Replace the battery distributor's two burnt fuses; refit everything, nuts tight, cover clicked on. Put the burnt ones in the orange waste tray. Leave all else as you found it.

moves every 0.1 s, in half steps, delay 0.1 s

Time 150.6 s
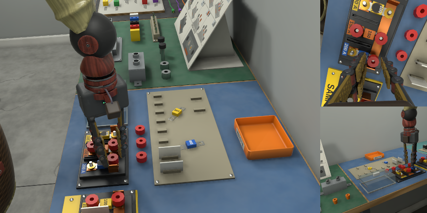C535 R468632397500600500595500532031e415472399

R498496500500618500500
R498498500500618500500
R498498498500616500500
R498498498500616500500
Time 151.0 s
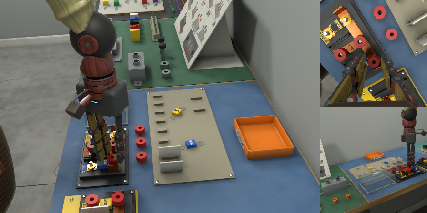C535 R468632397500600500585500447031e415472399

R498496498500618500500
R498496500500618500500
R498496500500616500500
R496498497500616500500
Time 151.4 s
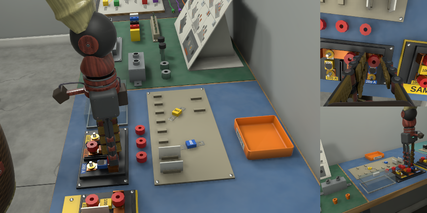C535 R468632397500600500513500401031e415472399

R496498497500618500500
R498496498500618500500
R498496500500616500500
R498496500500616500500
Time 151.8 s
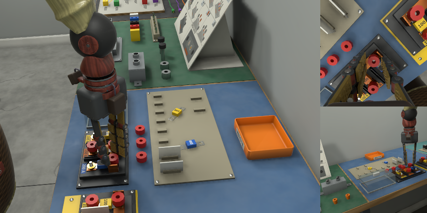C535 R468632397500600500432500427031e415472399

R496498499500618500500
R498498498500618498500
R498498498500616500500
R498496498500616500500
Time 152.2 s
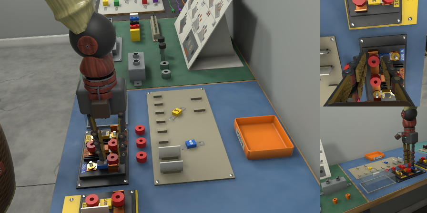C535 R468632397500600500400500507031e415472399

R498498498498618500500
R498498500498618500500
R498498500500608500500
R498496498500568498500
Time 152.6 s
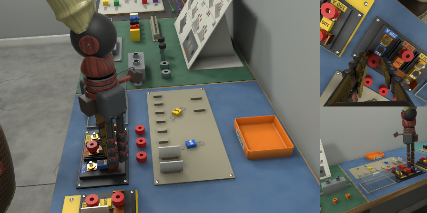C535 R468632397500600500441500581031e415472399

hold
R496496499500504500500
R496498499
hold
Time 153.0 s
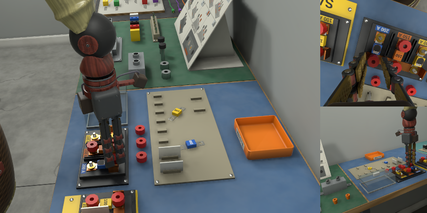C535 R468632397500600500459500591031e415472399

hold
hold
R498498498500500498488
hold
hold
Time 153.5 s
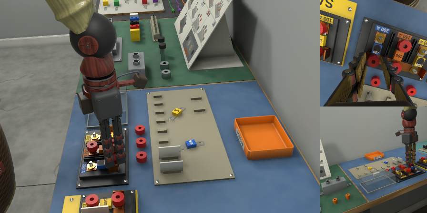C535 R468632397501600500459501591031e415472399

hold
hold
hold
hold
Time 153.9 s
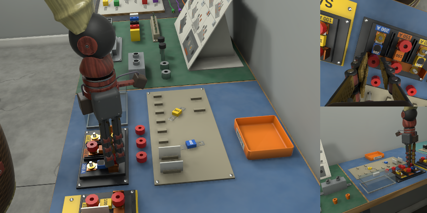C535 R468632397501600500459501591024e415472399

hold
R498496498500492500495
R498496498500450500500
R498496498500406500500
